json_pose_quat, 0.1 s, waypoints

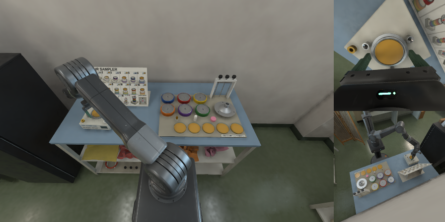R 520 504 853, 0 0 -100, 81 -58 0, 110. Base. Head 1 49. Camera -90 5 1571, 65 1 -76, 2 -100 0
{"arm": {"position": [0.520, 0.504, 0.853], "rotation": [0.001, 0.890, 0.457, -0.003], "gripper": 0.110}, "base": [0.000, 0.000, 0.000], "head": [0.018, 0.859]}

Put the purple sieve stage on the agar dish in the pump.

{"arm": {"position": [0.526, 0.463, 0.873], "rotation": [0.001, 0.891, 0.453, -0.002]}, "base": [0.000, -0.001, 0.000], "head": [0.016, 0.859]}
